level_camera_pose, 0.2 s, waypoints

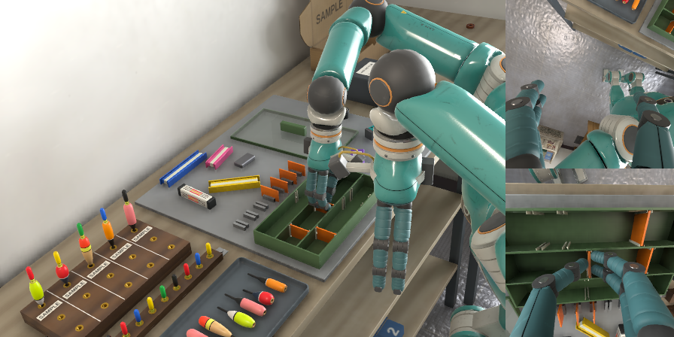R 73 798 1035, -5 100 -7, -55 -8 -83, 3, tips 0 -11 145, 12 10 146, -12 9 147. L 135 567 636, 0 100 0, 28 0 96, 126, tips 0 75 145, 12 -74 147, -12 -74 147. Base. Camera 1626, -5 56 83, 100 9 0
R518700509495600493445492417003t500500500i500500500m500500500 L534642409500600500528500596126t500500500i500500500m500500500 B500500500

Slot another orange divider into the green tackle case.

R518697509495600493445492417009t500497500i500503500m500504500
